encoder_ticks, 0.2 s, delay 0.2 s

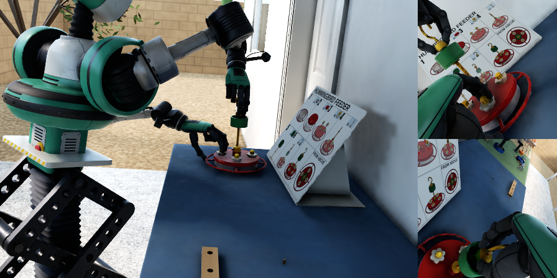R joints 134 29 -129 86 118 -114 172, 478 -241 189, -3 -3 -100, -65 -76 4, 16, tips 13 31 124, 23 61 125, 6 64 125, -10 43 56, -22 41 51. L joints 46 20 -67 110 25 -38 19, 429 -179 39, 25 -45 -86, -41 75 -52, 57, tips 14 -14 124, 24 -84 125, 7 -88 126, -10 -43 56, -22 -42 51. Torso joints 215. Base. Camera -546 -1076 463, 70 66 -27, 70 -71 7
3575,2375,580,3023,3386,752,4005,16,13,31,124,23,61,125,6,64,125,-10,43,56,-22,41,51,2575,2280,1291,3301,2334,1616,2260,57,14,-14,124,24,-84,125,7,-88,126,-10,-43,56,-22,-42,51,215,0,0,2048

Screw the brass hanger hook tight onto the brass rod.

3580,2381,585,3037,3370,753,3971,15,13,31,124,23,62,124,6,64,125,-10,44,55,-21,41,51,2568,2280,1289,3294,2328,1623,2261,43,19,-29,123,21,-70,123,8,-73,124,-10,-43,56,-21,-41,51,215,0,0,2048
